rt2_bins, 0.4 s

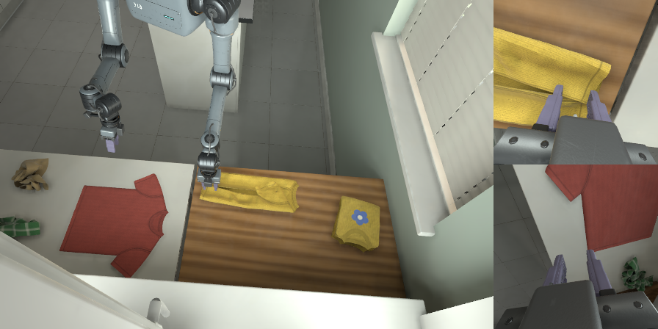R 455 -29 1010, 23 -8 -97, 89 42 18, 34. L 343 350 819, 0 0 -100, 39 -92 0, 39. Base. Camera 907 753 2093, -49 -21 -84, -46 89 5

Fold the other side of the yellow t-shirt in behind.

0 128 128 128 128 128 128 163 121 124 125 128 128 128 148 128 128 128
